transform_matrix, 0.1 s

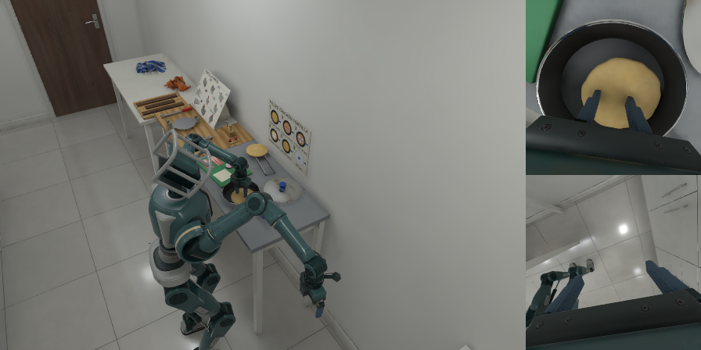R 374 -563 182, 0 0 -100, 0 -100 0, 110. L 398 257 27, 0 0 -100, 55 -83 0, 44. Base. Camera -101 -1208 1439, 30 71 -64, 92 -39 1
right matrix: 1.000 0.001 0.001 0.374 0.001 -1.000 -0.001 -0.563 0.001 0.001 -1.000 0.182; gripper: 0.110
left matrix: 0.832 0.554 0.000 0.398 0.554 -0.832 0.002 0.257 0.001 -0.002 -1.000 0.027; gripper: 0.044
base: 0.000 0.000 0.000

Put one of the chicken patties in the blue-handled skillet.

right matrix: 1.000 0.001 0.001 0.374 0.001 -1.000 -0.001 -0.562 0.001 0.001 -1.000 0.183
left matrix: 0.833 0.554 -0.004 0.393 0.554 -0.833 0.005 0.264 -0.001 -0.006 -1.000 0.026
